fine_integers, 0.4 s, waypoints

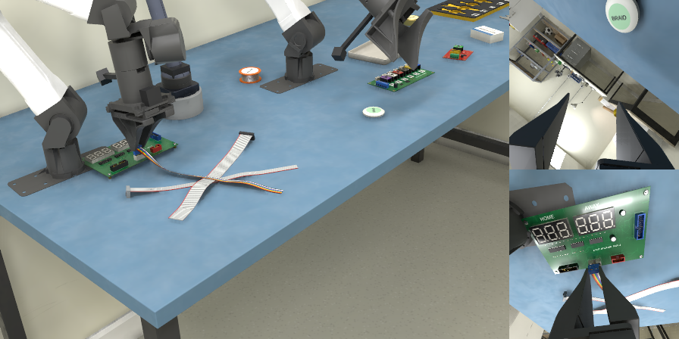R 135 -190 39, 15 1 -99, -7 100 0, 16. L 347 302 109, 89 -20 -42, -2 88 -47, 75. Camera 1094 -711 563, -67 56 -49, 66 75 -6
13483,-18965,3878,-1020,29854,31,1627,34650,30178,10878,-3262,20112,-4904,7500

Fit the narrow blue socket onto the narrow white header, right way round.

13400,-18769,3799,-1026,29874,63,627,34651,30184,10879,-3264,20112,-4902,7500
